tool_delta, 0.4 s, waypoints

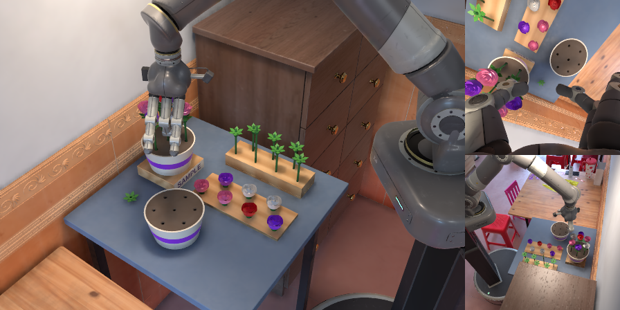R -147 778 1029, 0 100 -5, -13 -5 -99, 49, tips 0 -37 159, 30 125 157, 0 35 161, -30 125 157. Base. Camera 1827, 0 65 76, 100 0 0

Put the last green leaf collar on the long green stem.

R399515491500500484499t500500500i500499500m500500500r500499500 B500500500
